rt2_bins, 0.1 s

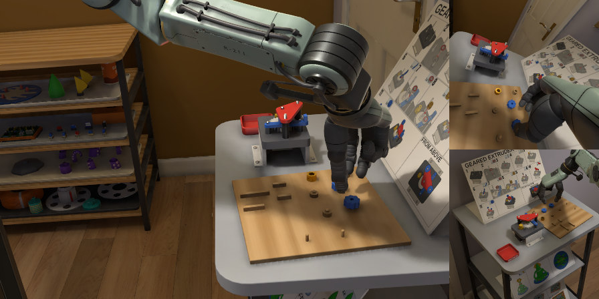R 559 -293 64, 0 0 -100, 77 64 0, 37, tips 19 28 149, 31 84 150, 8 84 150, -13 48 80. Camera 193 -927 483, 22 86 -45, 96 -28 -7

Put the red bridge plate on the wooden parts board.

0 128 135 131 128 128 129 135 128 125 128 128 131 128 128 131 128 128 128 128
